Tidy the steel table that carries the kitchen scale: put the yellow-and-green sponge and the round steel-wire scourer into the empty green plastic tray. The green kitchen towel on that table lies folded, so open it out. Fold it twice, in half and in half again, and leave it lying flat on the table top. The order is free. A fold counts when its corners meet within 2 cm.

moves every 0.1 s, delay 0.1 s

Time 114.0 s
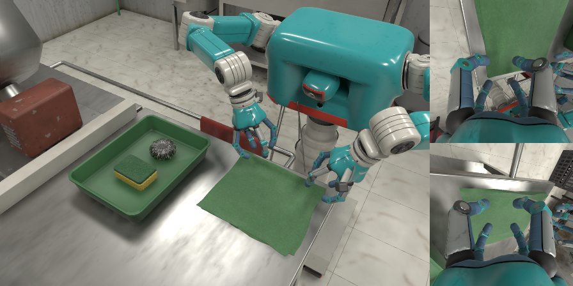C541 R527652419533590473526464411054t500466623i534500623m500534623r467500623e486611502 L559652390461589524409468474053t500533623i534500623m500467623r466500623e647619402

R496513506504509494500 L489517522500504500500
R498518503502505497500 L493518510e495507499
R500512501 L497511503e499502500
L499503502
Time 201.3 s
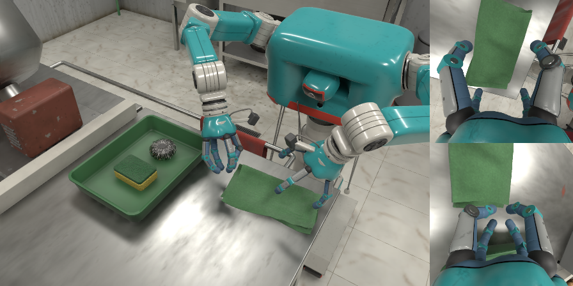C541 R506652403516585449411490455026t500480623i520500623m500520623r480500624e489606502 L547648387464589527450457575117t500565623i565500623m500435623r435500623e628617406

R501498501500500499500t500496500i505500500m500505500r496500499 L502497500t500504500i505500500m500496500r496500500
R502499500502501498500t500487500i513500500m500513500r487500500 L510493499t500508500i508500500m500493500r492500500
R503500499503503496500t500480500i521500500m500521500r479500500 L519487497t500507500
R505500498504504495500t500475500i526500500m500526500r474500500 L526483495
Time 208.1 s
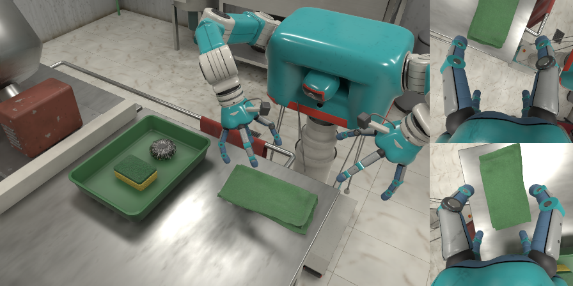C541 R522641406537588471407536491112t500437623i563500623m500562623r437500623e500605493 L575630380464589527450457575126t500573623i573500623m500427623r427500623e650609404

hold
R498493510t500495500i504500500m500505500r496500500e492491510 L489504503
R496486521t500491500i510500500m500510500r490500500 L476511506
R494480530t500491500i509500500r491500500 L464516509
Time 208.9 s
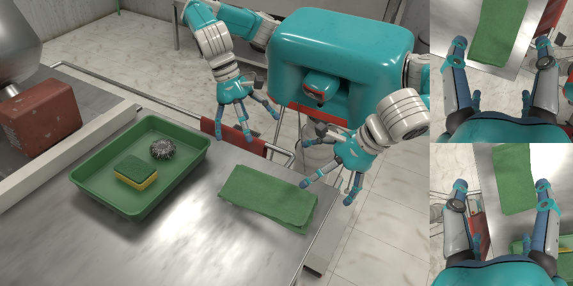C541 R519632421537588470407536491126t500427623i573500623m500573623r427500623e489597507 L557639384464589527450457575126t500573623i573500623m500427623r427500623e635613405

R497486522 L459520509
R498492512 L469521506
L481522503499500500500
R501498501 L493519499
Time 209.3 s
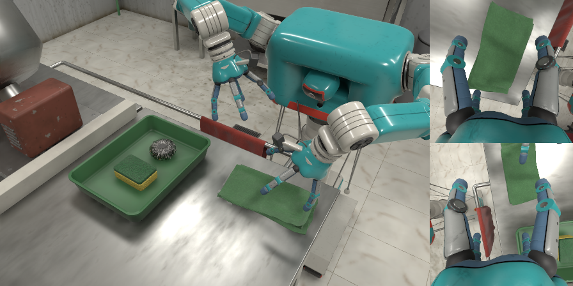C541 R517626430537588470407536491126t500427623i573500623m500573623r427500623e484593516 L539649388464589526450457575126t500573623i573500623m500427623r427500623e620617410

L500514498
L504510497
L507507497
L509504496
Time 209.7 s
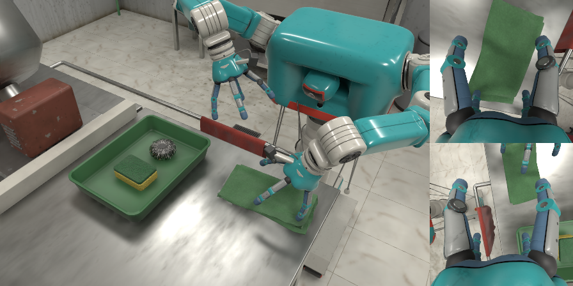C541 R517626430537588471407536491126t500427623i573500623m500573623r427500623e484593516 L538656387464590526450458576126t500573623i573500623m500427623r427500623e619621409

L508502497
L506503498
L504503498
L502502499
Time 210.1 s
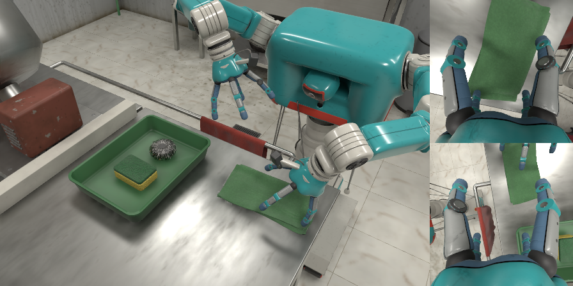C541 R517626430537588471407536491126t500427623i573500623m500573623r427500623e484593516 L541658385464590526450458576126t500573623i573500623m500428623r427500623e622622408

L501500500
Lm500499500
hold
hold
L501493501
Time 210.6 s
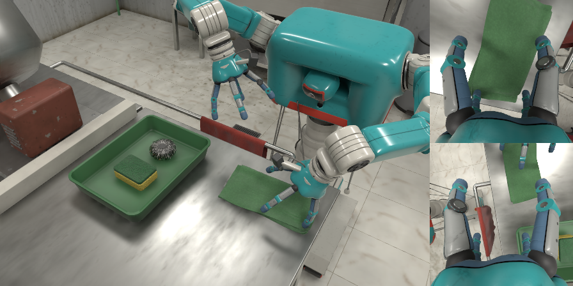C541 R517626430537588471407536491126t500427623i573500623m500573623r427500623e484593516 L541659385464590525450458576126t500573623i573500623m500428623r427500623e623622407

L502485501m500498500
L504475501
L506468501m500500501
L511466501m500501500
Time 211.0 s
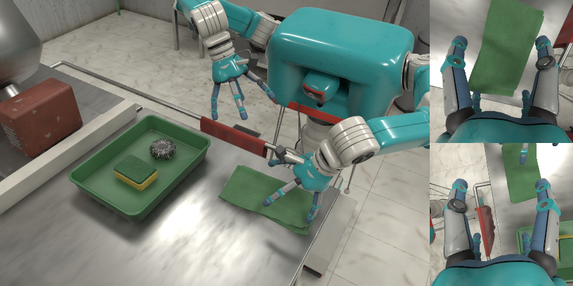C541 R517626430537588471407536491126t500427623i573500623m500573623r427500623e484593516 L543652385464590526450458576126t500573623i573500623m500426623r427500623e623620408

L516469501
L519475501
L517482502
L510490501
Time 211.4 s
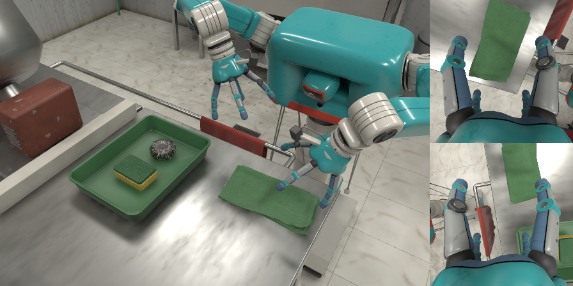C541 R517626430537588471407536491126t500427623i573500623m500573623r427500623e484593516 L549641385464590526450458576126t500573623i573500623m500427623r427500623e627614407

L504495501
L501498501
hold
L499500500
L492507500
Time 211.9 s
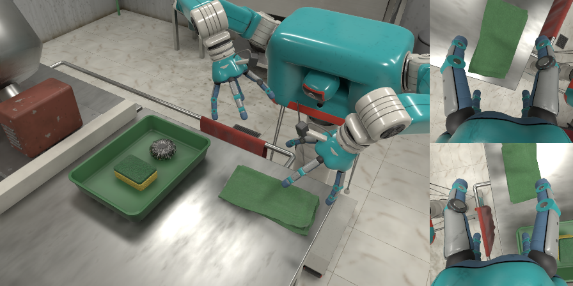C541 R517626430537588471407536491126t500427623i573500623m500573623r427500623e484593516 L551639385464590526450458576126t500573623i573500623m500427623r427500623e629613407

L484516500
L478522499
L477523499
L484522500
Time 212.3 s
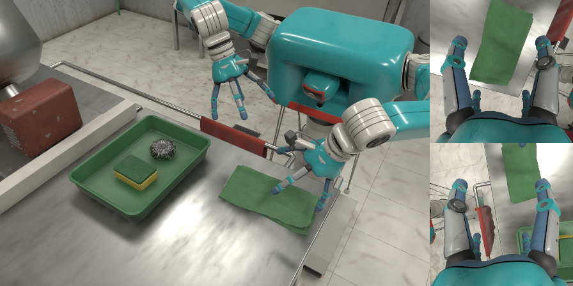C541 R517626430537588471407536491126t500427623i573500623m500573623r427500623e484593516 L545645384464590526450458576126t500573623i573500623m500427623r427500623e623615409

L492520500
L499516498
L502512498
L503510498
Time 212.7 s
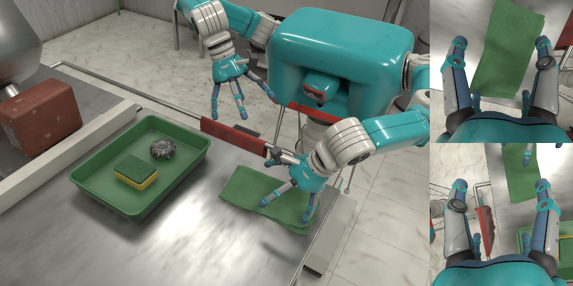C541 R517626430537588471407536491126t500427623i573500623m500573623r427500623e484593516 L540655384464589526450458576126t500573623i573500623m500427623r427500623e618620410

L504508499
L503507500
L502507500
hold
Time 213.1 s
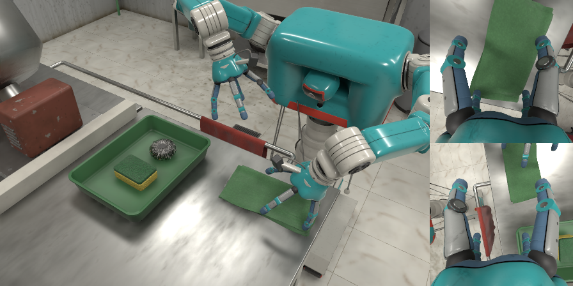C541 R517626430537588471407536491126t500427623i573500623m500573623r427500623e484593516 L541659383464590526450458576126t500573623i573500623m500427623r427500623e621622408

hold
hold
L501496501
L501489500
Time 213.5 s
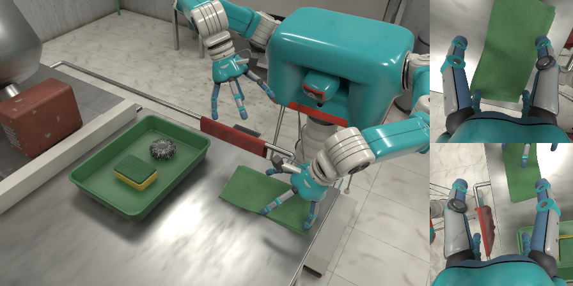C541 R517626430537588471407536491126t500427623i573500623m500573623r427500623e484593516 L541659383464590525450459576126t500573623i573500623m500428623r427500623e621622408

L501482500
L503479502
L510477502
L517474501
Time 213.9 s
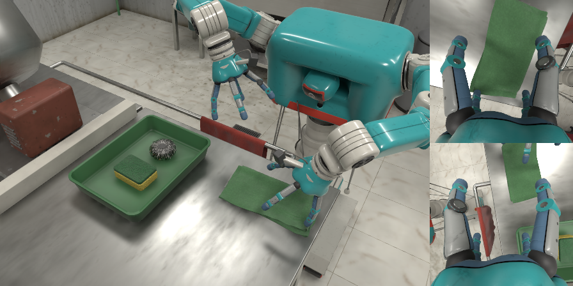C541 R517626430537588471407536491126t500427623i573500623m500573623r427500623e484593516 L542654383464590526450458576126t500573623i573500623m500427623r427500623e620620409

L522470501
L524468501
L525467501
L524469501
